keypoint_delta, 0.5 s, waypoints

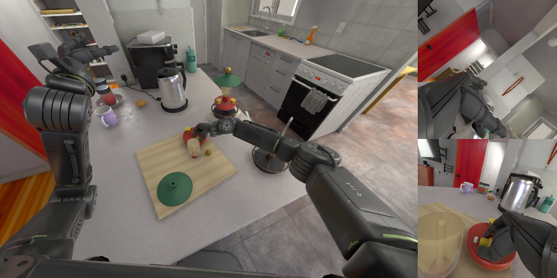R -62 504 468, -50 86 -12, -59 -24 77, 13, tips 13 21 104, 13 57 105, 5 37 62, -9 34 55, -18 33 50. L -265 91 393, 43 -17 89, 90 12 -41, 81, tips 13 10 103, 18 -89 104, 3 -89 105, -11 -90 102, -24 -88 86. Base. Camera 1486, 0 74 67, 100 0 0

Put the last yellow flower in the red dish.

R500506500496497506505501495t499505501i500495500m500500501r500500501l500500501 L500500500 B500500500
